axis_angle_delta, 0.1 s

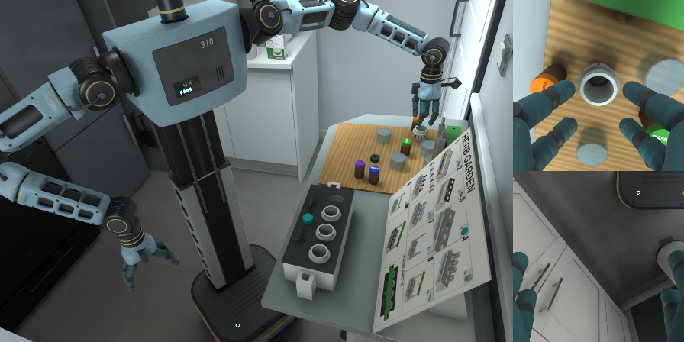R 212 -318 -5, 0 0 -100, 0 100 0, 112, tips 19 -66 131, 19 66 131, -19 66 131, -19 -66 131. L 352 642 101, -1 0 -100, 75 -66 0, 38, tips 18 27 131, 19 -27 131, -19 -27 131, -19 27 131. Base. Camera 906 -324 761, -68 38 -62, 57 81 -14

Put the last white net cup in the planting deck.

right position: 0.0 0.0 0.0; index: 0.0 0.0 0.0; middle: 0.0 0.0 0.0
left position: 0.0 0.0 -0.3; gripper: 3.9; thumb: 0.0 0.0 0.0; index: 0.0 0.0 0.0; middle: 0.0 0.0 0.0; ring: 0.0 0.0 0.0
